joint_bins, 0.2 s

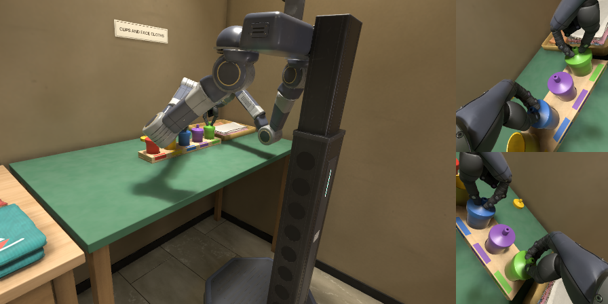R joints 13 26 -11 102 20 -90 -17, 528 -177 110, 4 2 -100, 93 37 4, 5, tips 15 37 124, 24 57 126, 7 55 125, -10 43 56, -22 42 51. L joints 22 51 -67 94 30 -77 32, 527 4 111, 2 -3 -100, -91 41 -3, 3, tips 16 -36 124, 25 -52 126, 7 -56 125, -10 -43 56, -22 -42 51. Torso joints 574. Base. Camera -380 798 417, 59 -74 -33, -77 -64 7

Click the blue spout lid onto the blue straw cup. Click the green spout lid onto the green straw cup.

128 131 128 129 129 124 129 0 128 128 128 128 128 128 128 128 128 128 128 128 128 128 128 127 130 130 130 130 125 128 0 128 128 128 128 128 128 128 128 128 128 128 128 128 128 128 128 128 128 128
